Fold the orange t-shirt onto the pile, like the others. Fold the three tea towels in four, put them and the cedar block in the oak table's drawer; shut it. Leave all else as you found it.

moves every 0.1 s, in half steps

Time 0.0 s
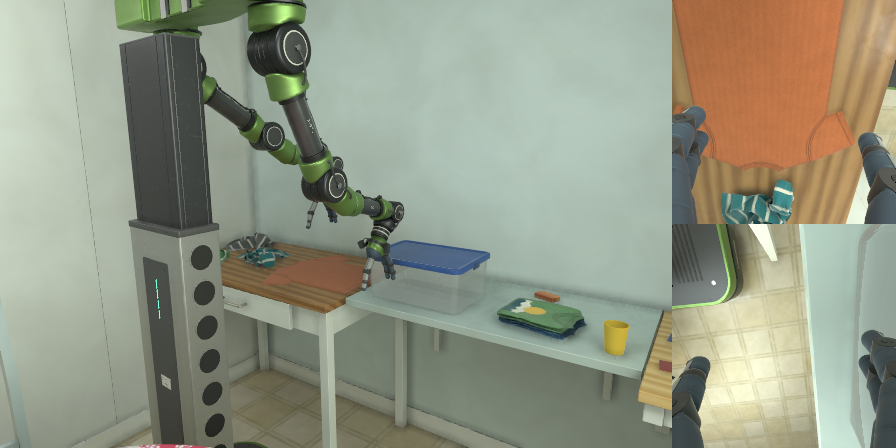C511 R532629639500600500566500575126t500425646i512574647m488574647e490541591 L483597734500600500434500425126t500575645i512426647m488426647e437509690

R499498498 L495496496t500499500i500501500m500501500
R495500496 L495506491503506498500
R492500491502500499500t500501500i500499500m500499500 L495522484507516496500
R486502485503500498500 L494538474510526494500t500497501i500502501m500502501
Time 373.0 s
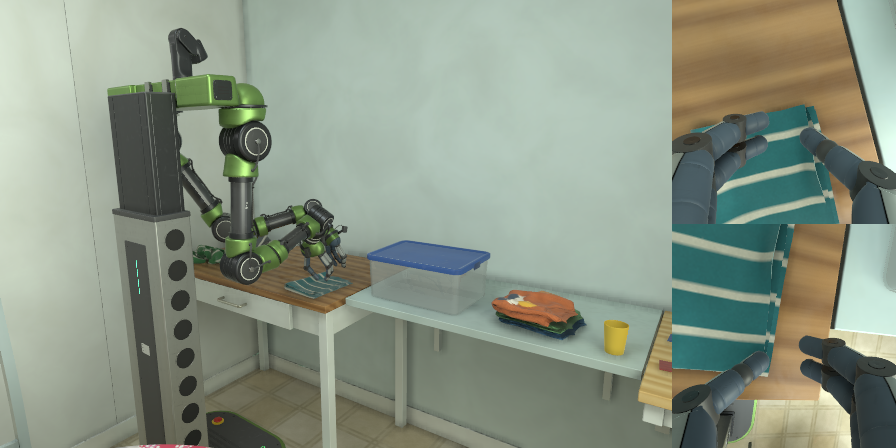C511 R484635681530595514589478460026t500478646i512521647m488521647e424604608 L499634721533592522549504413027t500523646i512479647m488479647e390594699

R510456532512436453500 L405444587573560466500
R509458534508434455500 L409448585574560468500
R507460535508432455500 L411450581575560469500
R505462536507432456500 L413452577575560474500
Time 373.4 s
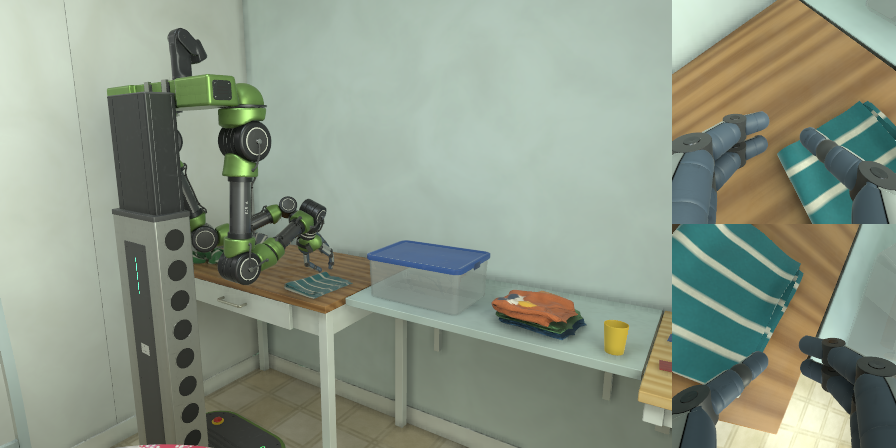C511 R486628687544584533589456492027t500477646i512521647m488521647e424604607 L485625736560569540521534408027t500523646i512479647m488479647e370602697

R505466536505430457500 L416454574576560475500
R506468538503430459500 L420458569577560480500
R506470541501428460500i500501500 L423462567578560482500
R504474542501428460500 L429466564579560483500
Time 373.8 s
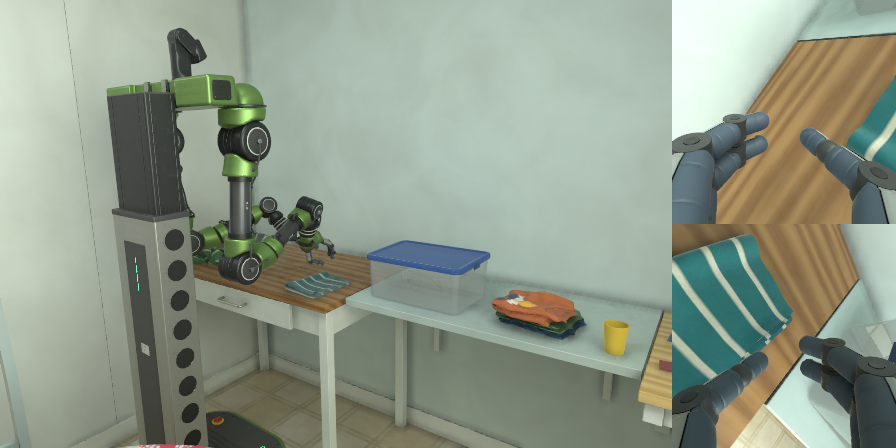C511 R487622694545572553573436524027t500477646i512521647m488521647e424604607 L472617748582542539499569428027t500523646i512479647m488479647e357604693

R504478542499428459500 L433472559578560486500
R505482544497428460500 L437476554578560490500
R506484545495426461500 L443478548578558493500
R504488546493426460500 L448484545580558497500
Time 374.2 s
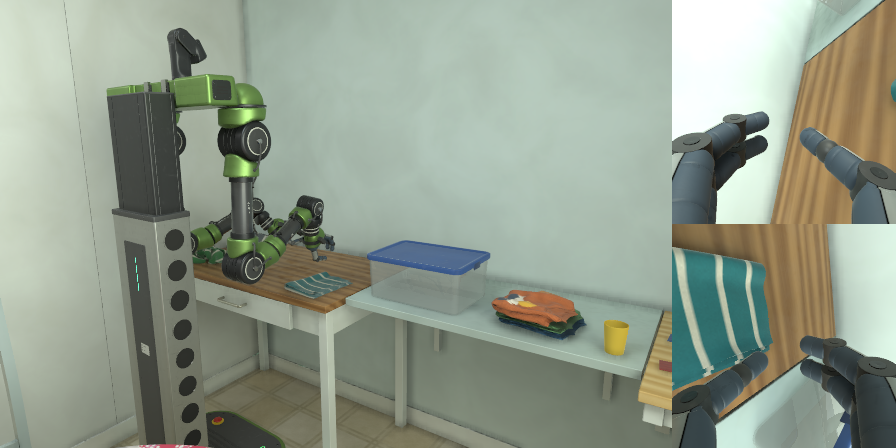C511 R488619701535563569541423549027t500477646i512522647m488521647e427605609 L462612757595522523486593467027t500523646i512479647m488479647e352605691

R504492546491424461500t500499500m500501500 L454490539579558499500i500499500m500499500
R503494547488424461500 L458494535579558504500
R504498549486424462500 L460496531579558507500
R501498553486426462500 L460498526578556509500
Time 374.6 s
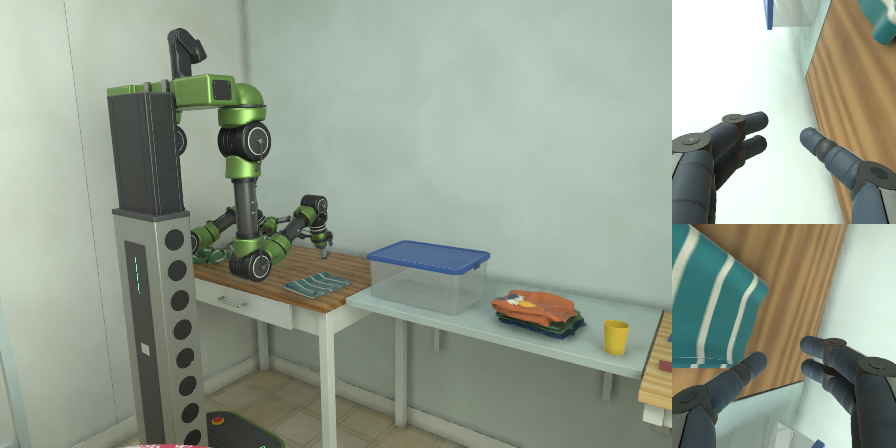C511 R489618708519561576505422562028t500477646i512522647m488522647e431605615 L455611762598517502483598509027t500523646i512478647m488478647e353604694

R499500557484426461500 L458498523578556514500
R494500560482426462500 L456498517577556517500
R492500561479426461500 L454496513577556519500t500501500
R488500565477426462500 L454496509576554522500
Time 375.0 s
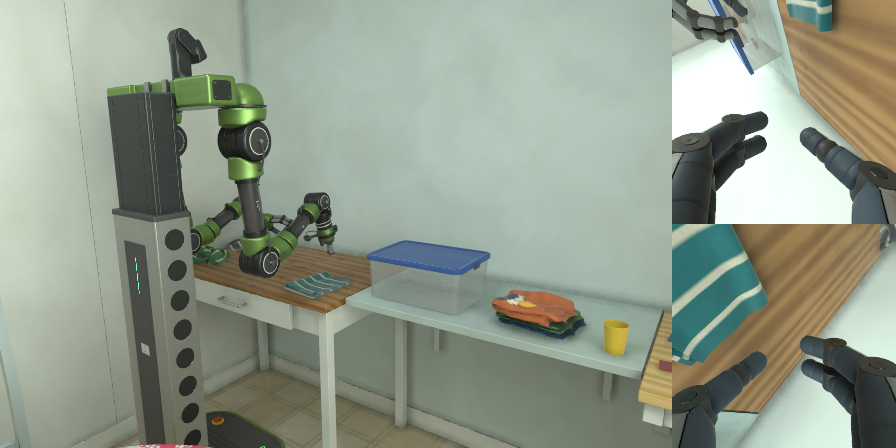C511 R488618719499568574457433561029t500477646i512522647m488522647e437604624 L448611766593531478488579560028t500523646i512478647m488478647e354604698

R487500568475426462500 L454496504575554525500
R483502573472426461500 L453496500576552529500
R481504574470426462500 L453496495573552533500
R478506576469428460500 L453496488573550536500
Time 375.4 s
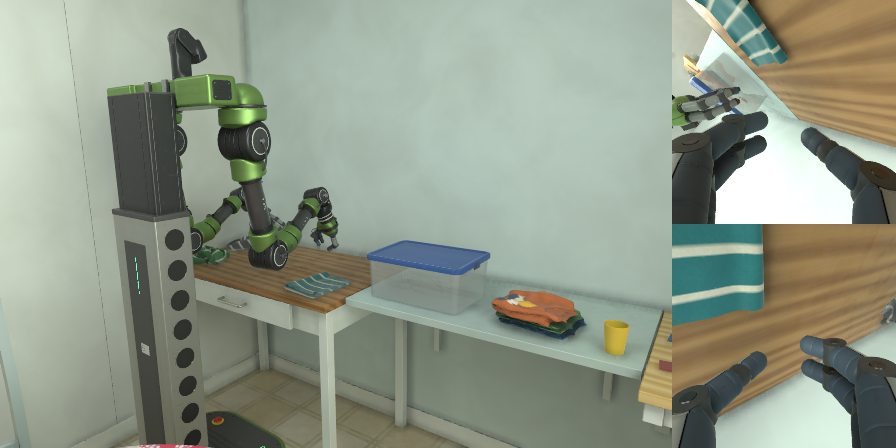C511 R485619731486580559422455543029t500477646i512522647m488522647e442602636 L440611767578556471501546589029t500523646i512478647m488478647e354604699

R477508579467428461500 L453498484571550537500i500499500
R474510581466430459500 L455498480570550540500
R473512584465430461500 L457500475568548543500
R470514586462432460500 L459500471567546546500
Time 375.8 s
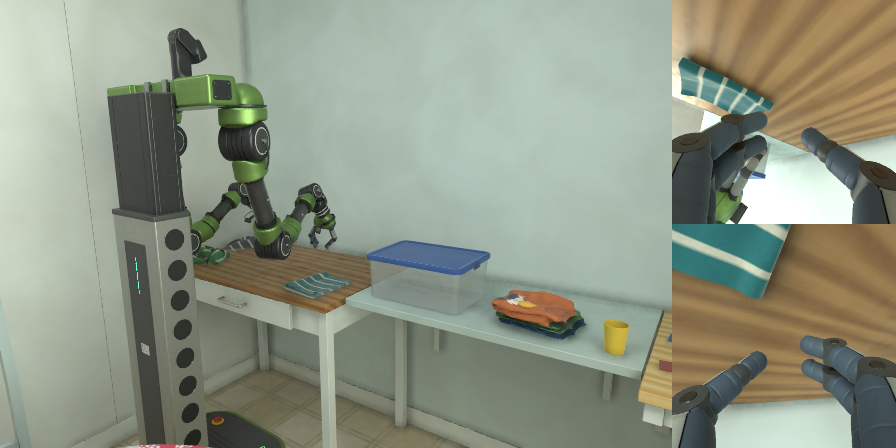C511 R482621744486592536403480513029t500477646i512522647m488522647e444597650 L432611764555581480522510597029t500524646i512477647m488478647e353604696

R468516587461432458500 L461502465565544550500
R466520588459434459500 L463504462564544553500
R466522583462438460500 L465504461559540551500
R475516559471456471500 L475502470541530538500
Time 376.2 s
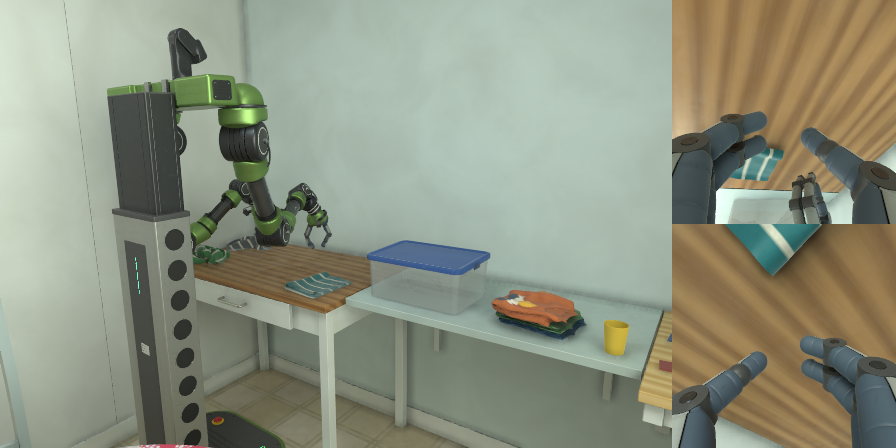C511 R477625758500600510403502477029t500477646i512522647m488522647e442589666 L425613759526596503546485588029t500524646i512477647m488478647e350605689

R485508530485476483500 L485500483522516522500
R495502508
hold
hold
